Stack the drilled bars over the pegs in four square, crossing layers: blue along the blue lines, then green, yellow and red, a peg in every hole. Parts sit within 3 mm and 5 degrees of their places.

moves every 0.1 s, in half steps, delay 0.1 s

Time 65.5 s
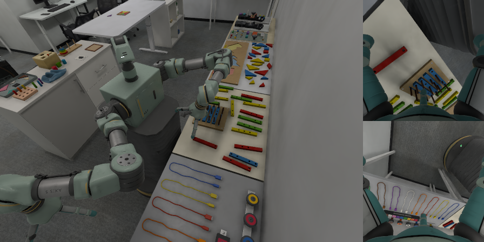C549 R387657284500600500549500587142t500392627i596555629m404555629e452613304 L503675403471594516418467546142t500601634i587449634m413450634e547615459

L516500488500486500500
L527502478500476500500
L534502471500470500500
L541504463500464500500
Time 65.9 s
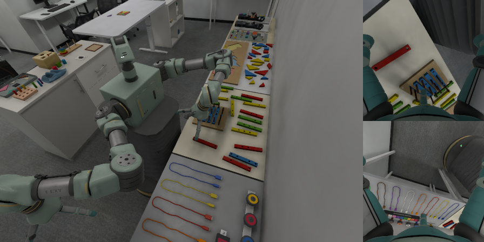C549 R387657284500600500550500587142t500392627i596555629m404555629e452613304 L507675399469594512412467535142t500601634i587449634m413450634e547616459

L547504457500460500500
L551504455500456500500
L552504454498456501500
L555504455498456501500
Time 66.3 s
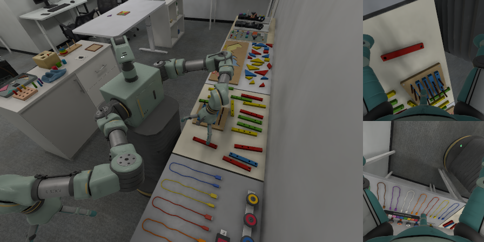C549 R387657284500600500549500587142t500392627i596555629m404555629e452613304 L517677391466594504406466511142t500601634i587449634m413450634e548618458

L555504455498456501500
L557504454500456500500
L557504454500456500500
L559504453499456498500
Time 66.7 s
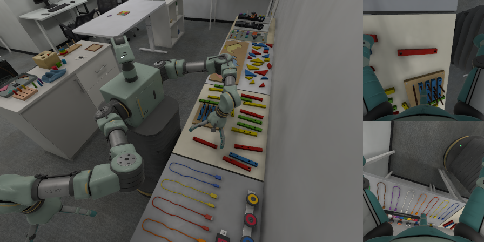C549 R387657284500600500550500587142t500392627i596555629m404555629e452613304 L527678381466594495408465484142t500601634i587449634m413450634e548621455

L560506455499456498500
L561506457497458499500
L562506456498458501500
L563504457498456501500
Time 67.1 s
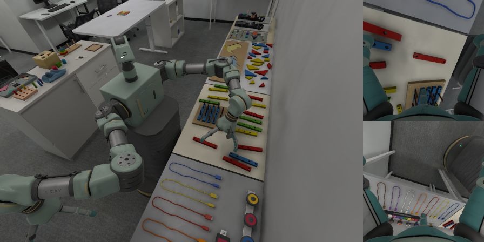C549 R387657284500600500550500587142t500392627i596555629m404555629e452613304 L540679371469594484417465457142t500601634i587449634m413450634e548623451

L562504456500456500500
L563506457499456498500
L563506457499456498500
L567508460497456499500
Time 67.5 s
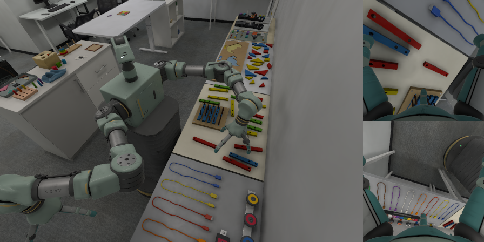C549 R387657284500600500549500587142t500392627i596555629m404555629e452613304 L552681362474594476432465435142t500601634i587449634m413450634e546626445

L565508461498458501500
L563508465497460499500
L554506470499464498500
L541504479499472498500
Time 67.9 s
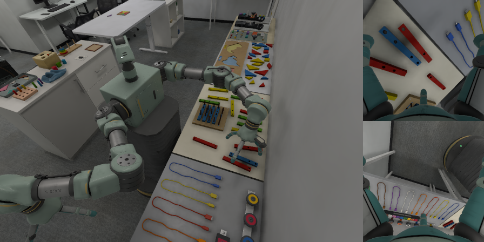C549 R387657284500600500550500587142t500392627i596555629m404555629e452613304 L563683356480593470449464422142t500601634i587449634m413450634e543628438

L527502487500482500500
L515500494500490500500
hold
L499498503
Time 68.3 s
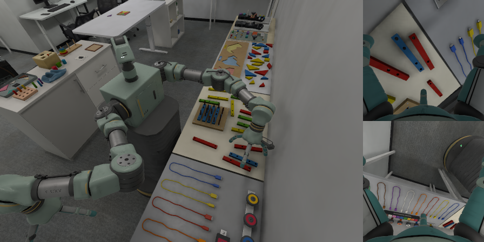C549 R387657284500600500550500587142t500392627i596555629m404555629e452613304 L567683354482593469456464418142t500601634i587449634m413450634e542629433

L498498505499500498500
hold
hold
L493506495
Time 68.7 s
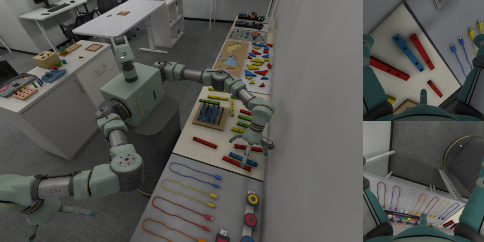C549 R387657284500600500550500587142t500392627i596555629m404555629e452613304 L567683354483594469455465418142t500601634i587449634m413450634e542629434

L487518485
L482540476
L482558476
L486566483
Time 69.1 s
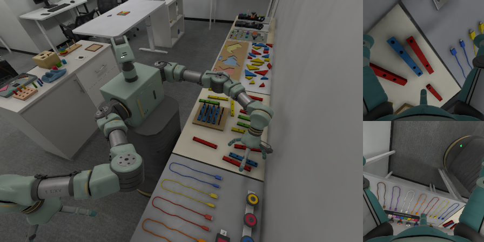C549 R387657284500600500549500587142t500392627i596555629m404555629e452613304 L565692349483594469455465418142t500601634i587449634m413450634e540633430

L492560493
L498544501
L498528505
hold
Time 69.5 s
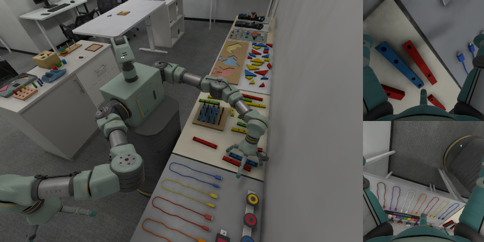C549 R387657284500600500549500587142t500392627i596555629m404555629e452613304 L564699348483593469455464418142t500601634i587449634m413450634e540639429

L497502504
hold
hold
hold
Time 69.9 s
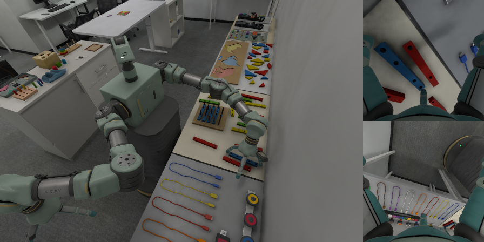C549 R387657284500600500550500587142t500392627i596555629m404555629e452613304 L564700348483593469455465418142t500601634i587449634m413450634e540639429

hold
hold
hold
L496496505
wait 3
L498498505t500492507i492505507m508504507
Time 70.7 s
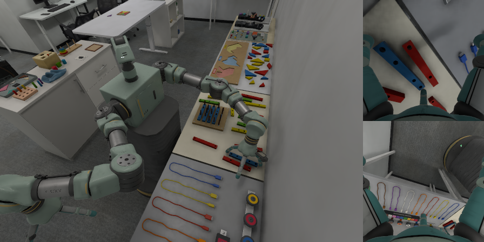C549 R387657284500600500550500587142t500392627i596555629m404555629e452613304 L564700348483593469455465418142t500601634i587449634m413450634e540639429

Lt500488509i489507509m511506509
L499498507t500487509m511506509
Lt500487507i498501501m503501502
L499498507t500490504i501498498m500499499
